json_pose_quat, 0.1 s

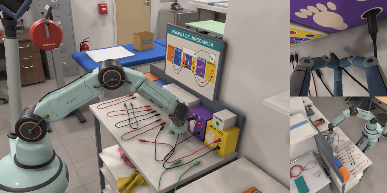R 642 -102 890, 40 42 -82, -54 -61 -58, 3, tips 0 -8 131, 9 4 132, -9 4 132. Camera -59 -963 1677, 44 77 -47, 87 -49 1
{"arm": {"position": [0.642, -0.102, 0.890], "rotation": [0.281, -0.890, 0.340, -0.115], "gripper": 0.003, "thumb": [0.000, -0.008, 0.131], "index": [0.009, 0.004, 0.132], "middle": [-0.009, 0.004, 0.132]}}

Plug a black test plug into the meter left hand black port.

{"arm": {"position": [0.642, -0.100, 0.891], "rotation": [0.284, -0.888, 0.343, -0.116], "gripper": 0.000, "thumb": [0.000, -0.008, 0.130], "index": [0.003, 0.002, 0.129], "middle": [-0.003, 0.002, 0.129]}}
